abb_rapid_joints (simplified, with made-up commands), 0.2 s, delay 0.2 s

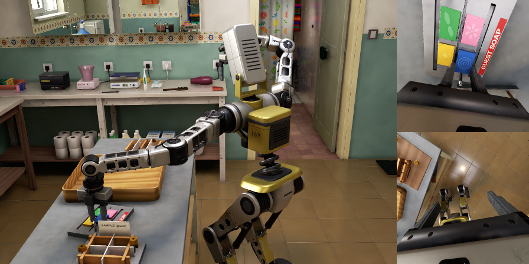R joints 156 38 -121 96 -41 101 -131, 356 -190 364, 0 0 -100, 0 -100 0, 110. L joints 94 114 -95 55 -91 88 -117, 78 758 53, 0 0 -100, -85 -53 0, 34. Torso joints 308. Base. Camera -1089 1286 831, 71 -61 -35, -66 -75 -3
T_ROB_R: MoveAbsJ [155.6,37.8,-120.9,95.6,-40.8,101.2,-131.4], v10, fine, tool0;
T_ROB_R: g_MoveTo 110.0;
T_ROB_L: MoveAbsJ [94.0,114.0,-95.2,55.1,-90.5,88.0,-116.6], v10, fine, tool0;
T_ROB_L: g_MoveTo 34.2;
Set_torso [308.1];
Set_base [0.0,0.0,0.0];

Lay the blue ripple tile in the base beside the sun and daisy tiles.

T_ROB_L: MoveAbsJ [94.1,114.1,-95.7,55.2,-90.3,87.7,-116.5], v10, fine, tool0;
T_ROB_L: g_MoveTo 28.2;
